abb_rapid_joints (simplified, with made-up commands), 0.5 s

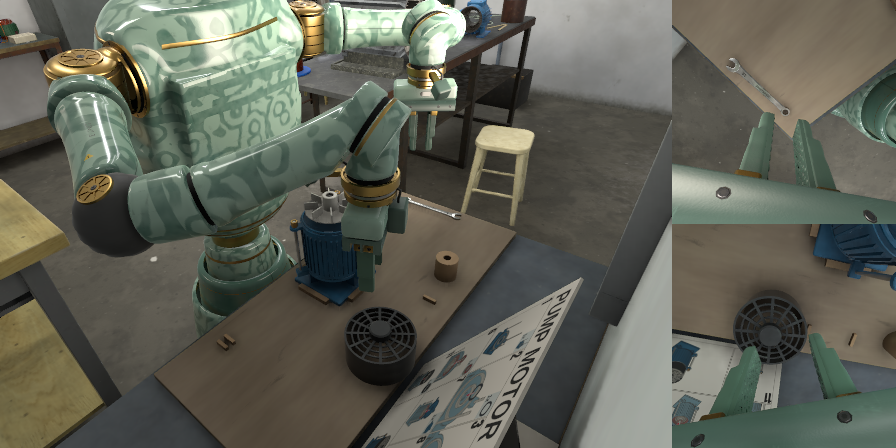R joints 86 27 -68 87 126 -132 80, 544 -141 163, 0 0 -100, -42 91 0, 45. L joints 94 50 -76 122 135 -124 -120, 419 200 187, 0 -1 -100, -82 -57 0, 19. Torso joints 283. Base. Camera 802 -494 553, -54 60 -58, 77 64 -5
T_ROB_R: MoveAbsJ [86.5,27.1,-68.4,87.4,125.8,-132.1,80.2], v10, fine, tool0;
T_ROB_R: g_MoveTo 45.4;
T_ROB_L: MoveAbsJ [93.5,49.7,-75.9,122.0,135.0,-124.0,-120.2], v10, fine, tool0;
T_ROB_L: g_MoveTo 19.2;
Set_torso [282.6];
Set_base [0.0,0.0,0.0];

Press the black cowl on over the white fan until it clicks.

T_ROB_R: MoveAbsJ [78.3,25.0,-64.5,79.8,112.2,-126.4,68.1], v150, fine, tool0;
T_ROB_L: MoveAbsJ [93.5,49.7,-76.0,122.0,135.0,-123.9,-120.3], v10, fine, tool0;
Set_base [0.0,-0.1,0.0];
